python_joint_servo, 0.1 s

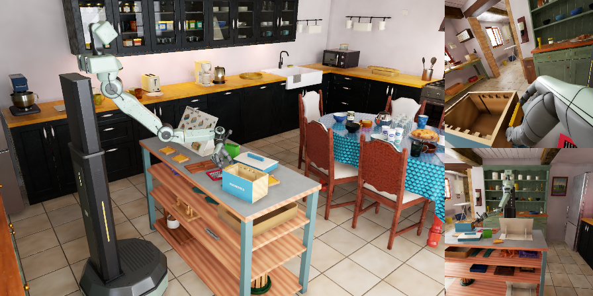R joints 27 37 53 -59 -101 159, 521 -483 119, 6 -76 -64, -100 -8 0, 36, tips 20 18 149, 20 93 150, 8 54 76, -14 51 68. Torso joints 732. Base. Camera -694 -1856 1007, 60 70 -39, 76 -65 -1
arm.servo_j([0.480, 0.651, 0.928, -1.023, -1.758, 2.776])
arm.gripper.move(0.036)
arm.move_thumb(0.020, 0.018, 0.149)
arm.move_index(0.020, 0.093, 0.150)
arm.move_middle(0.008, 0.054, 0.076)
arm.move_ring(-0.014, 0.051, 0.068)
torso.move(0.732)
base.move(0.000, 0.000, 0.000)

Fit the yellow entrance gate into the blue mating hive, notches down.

arm.servo_j([0.484, 0.633, 0.970, -1.011, -1.749, 2.767])
arm.gripper.move(0.021)
arm.move_thumb(0.022, 0.036, 0.146)
arm.move_index(0.022, 0.076, 0.147)
arm.move_middle(0.008, 0.053, 0.076)
arm.move_ring(-0.013, 0.051, 0.068)
